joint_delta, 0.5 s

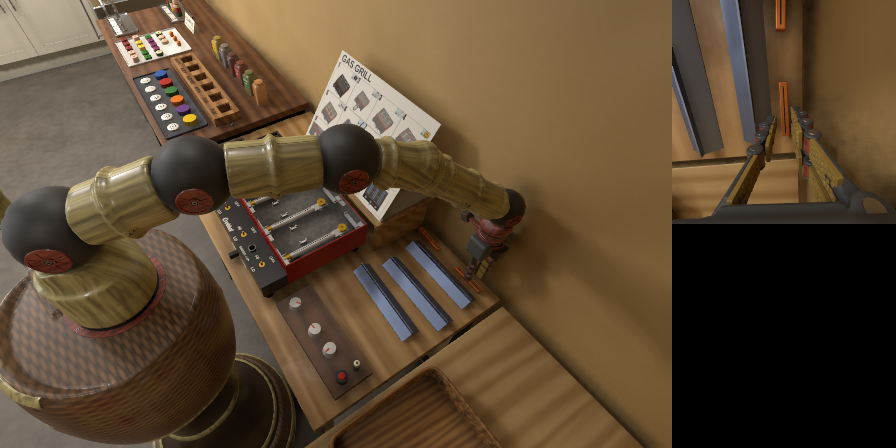R joints 32 74 9 43 1 50 71, 727 -437 59, 5 -2 -100, 97 -24 6, 21. Torso joints 395. Base. Camera 79 -542 946, 45 43 -78, 69 -72 0

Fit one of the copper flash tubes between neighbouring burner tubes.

R496510498492499500504500 B500500500
